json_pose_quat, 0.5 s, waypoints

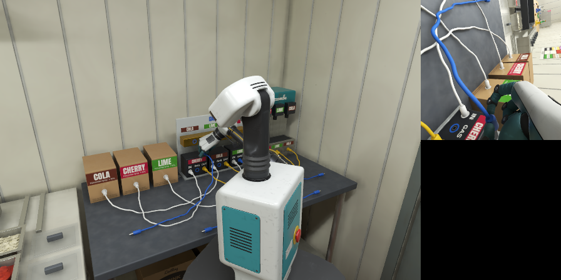R 540 -560 174, 53 -30 -80, 36 93 -11, 3, tips 18 33 106, 25 58 108, 7 45 63, -11 43 56, -22 42 51. Base. Camera -195 543 753, 50 -79 -35, -85 -53 0
{"arm": {"position": [0.540, -0.560, 0.174], "rotation": [0.301, 0.158, 0.934, -0.107], "gripper": 0.003, "thumb": [0.018, 0.033, 0.106], "index": [0.025, 0.058, 0.108], "middle": [0.007, 0.045, 0.063], "ring": [-0.011, 0.043, 0.056], "little": [-0.022, 0.042, 0.051]}, "base": [0.000, 0.000, 0.000]}

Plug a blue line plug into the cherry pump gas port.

{"arm": {"position": [0.555, -0.555, 0.109], "rotation": [0.325, 0.224, 0.910, -0.132], "gripper": 0.000, "thumb": [0.020, 0.047, 0.099], "index": [0.022, 0.045, 0.099], "ring": [-0.011, 0.043, 0.055], "little": [-0.021, 0.042, 0.051]}}
